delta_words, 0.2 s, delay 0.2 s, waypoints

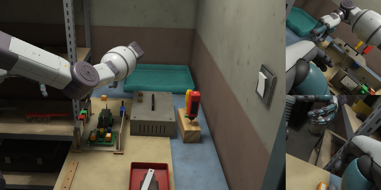R -184 653 1380, -16 99 4, -97 -16 18, 21, tips 24 30 133, 25 87 135, 8 54 93. L -394 613 1232, 56 39 -73, -80 0 -60, 105, tips 21 5 153, 30 -121 155, 6 -121 154. Base. Camera 1549, 1 45 89, 100 -3 0

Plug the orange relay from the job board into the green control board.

R left 8 down 27 away 17 ccw 4 close 1t501499500i501500500m501501501 L near 1t500500501m499500500 B500500500
